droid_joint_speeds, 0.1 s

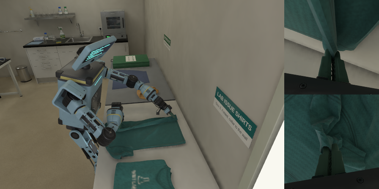R joints 64 27 -86 126 53 -98 114, 265 -69 60, 1 1 -100, 34 94 1, 3. L joints 83 9 -99 41 -131 33 -109, 726 134 39, 68 -6 -73, -12 97 -19, 4. Torso joints 494. Base. Camera 601 -1210 1042, -10 86 -50, 99 10 -3

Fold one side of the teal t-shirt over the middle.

[0.19, -0.12, 0.06, 0.08, 0.31, -0.01, -0.44, 0.97, 0.07, 0.03, 0.01, 0.04, 0.18, 0.12, -0.17, 0.95, -0.002, 0.000, 0.000, 0.00]
